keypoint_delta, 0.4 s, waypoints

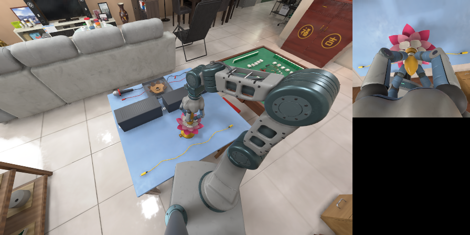R 82 546 379, 0 100 0, 90 0 -44, 32, tips 0 -25 157, 25 0 157, 0 26 157, -25 0 157. Base. Head 8 56. Camera 746, 0 83 56, 100 0 0

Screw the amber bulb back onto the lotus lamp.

R500499500477499481524499519t500490500i509500500m500509500r490500500 B500500500 E499499
